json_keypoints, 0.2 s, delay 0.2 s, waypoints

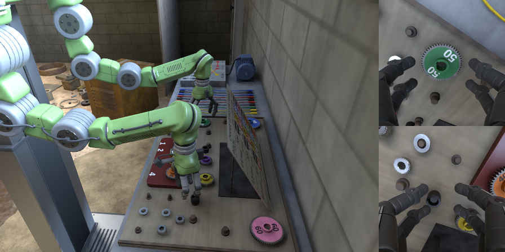R 533 -189 69, 0 0 -100, -41 91 0, 37, tips 18 -26 147, 18 26 146, -18 26 146, -18 -26 146. L 547 287 62, 0 0 -100, 87 49 0, 76, tips 18 46 146, 18 -46 147, -18 -46 146, -18 46 146. Base. Camera 625 -765 656, -11 84 -53, 99 11 -4
{"right": {"points": [532.4, -189.4, 189.5, 544.2, -215.0, 69.5, 520.8, -163.6, 69.5], "thumb": [18.3, -26.3, 146.9], "index": [18.4, 26.3, 146.2], "middle": [-18.4, 26.1, 146.3], "ring": [-18.4, -25.9, 146.4]}, "left": {"points": [546.8, 287.5, 182.4, 588.6, 311.0, 62.4, 505.2, 263.6, 62.5], "thumb": [18.4, 45.7, 146.1], "index": [18.4, -46.1, 146.5], "middle": [-18.4, -46.2, 146.2], "ring": [-18.4, 46.2, 146.3]}, "base": [0.0, 0.0, 0.000]}

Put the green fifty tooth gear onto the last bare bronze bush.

{"right": {"points": [532.0, -189.8, 189.3, 543.9, -215.7, 69.3, 520.3, -163.8, 69.3], "thumb": [18.3, -26.5, 146.9], "index": [18.4, 26.6, 146.3], "middle": [-18.4, 26.2, 146.5], "ring": [-18.4, -26.2, 146.4]}, "left": {"points": [546.7, 287.1, 180.1, 588.7, 310.7, 60.1, 504.9, 263.1, 60.1], "thumb": [18.3, 46.0, 146.1], "index": [18.4, -46.5, 146.5], "middle": [-18.4, -46.5, 146.2], "ring": [-18.4, 46.5, 146.3]}, "base": [0.2, 0.3, 0.001]}
